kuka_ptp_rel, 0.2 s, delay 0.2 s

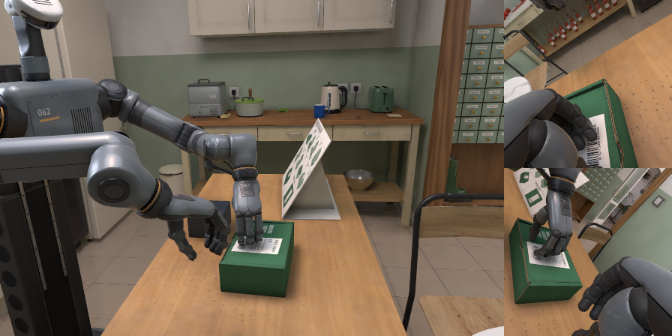R joints 56 74 -55 99 107 -45 -28, 634 -212 185, 10 13 -99, 55 82 17, 22, tips 17 28 124, 25 66 125, 6 66 125, -14 67 121. L joints 50 31 -46 88 62 -70 -8, 620 24 91, -6 11 -99, -50 86 12, 29, tips 16 -24 123, 26 -69 125, 6 -69 125, -15 -70 121. Torso joints 653. Base. Camera 943 -731 522, -35 89 -30, 94 35 -3

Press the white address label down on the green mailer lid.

R: PTP_REL {A1 -0.06, A2 -0.03, A3 0.14, A4 -0.18, A5 0.09, A6 -0.14, A7 -0.16}
L: PTP_REL {A1 0.06, A2 -0.07, A3 -0.04, A4 -0.08, A5 -0.02, A6 -0.01, A7 0.01}
L: GRIP(30.1)
